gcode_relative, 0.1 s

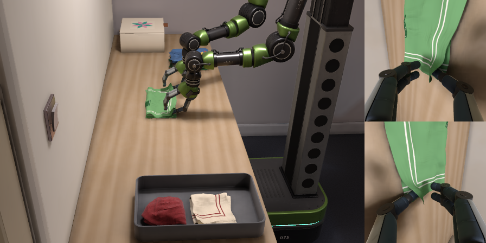R 584 -43 35, 67 -1 -75, 75 0 67, 22, tips 0 -20 145, 12 19 146, -12 19 146. L 588 186 35, 67 0 -74, -74 1 -67, 22, tips 0 21 146, 12 -18 147, -12 -19 146. Base. Camera 669 1771 914, -7 -86 -51, -100 8 1

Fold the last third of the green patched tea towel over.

T1 G91 G1 X0.0 Y-3.1 Z1.2 A0.0 B0.0 C0.0 S22.6
T2 G91 G1 X0.2 Y3.0 Z0.6 A0.0 B0.0 C0.0 S22.9
